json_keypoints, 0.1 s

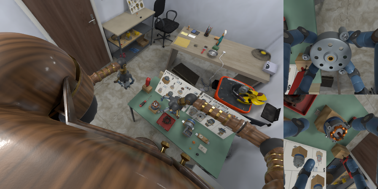R 526 31 251, -1 42 -91, 29 87 40, 116, tips 0 -68 179, 67 0 179, 0 68 179, -67 0 179. L 545 494 241, 0 0 -100, -57 82 0, 75, tips 0 49 177, 48 -2 178, -1 -46 178, -46 5 176. Base. Camera 94 36 1138, 41 25 -88, 51 -86 0
{"right": {"points": [526.6, -19.0, 360.2, 506.0, -28.1, 224.2, 545.6, 90.2, 278.2], "thumb": [0.0, -67.9, 178.7], "index": [67.2, 0.0, 178.6], "middle": [0.1, 67.7, 178.6], "ring": [-67.2, -0.2, 179.0]}, "left": {"points": [544.9, 494.1, 361.5, 517.4, 533.0, 241.5, 572.1, 455.1, 241.5], "thumb": [0.0, 48.6, 177.0], "index": [47.9, -1.8, 178.5], "middle": [-0.7, -46.2, 177.9], "ring": [-46.2, 5.0, 176.4]}, "base": [0.0, 0.0, 0.000]}

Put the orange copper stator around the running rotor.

{"right": {"points": [520.9, -70.5, 363.9, 489.3, -56.5, 230.3, 547.6, 47.2, 296.9], "thumb": [0.0, -68.0, 178.7], "index": [66.9, -0.2, 178.7], "middle": [0.1, 67.6, 178.6], "ring": [-67.1, 0.0, 178.9]}, "left": {"points": [545.0, 455.9, 359.0, 521.7, 488.7, 239.0, 567.8, 422.8, 239.0], "thumb": [1.0, 38.3, 173.8], "index": [16.2, -1.7, 165.5], "middle": [-1.0, -16.3, 165.0], "ring": [-28.9, -5.5, 170.3]}, "base": [-0.1, 0.0, 0.000]}
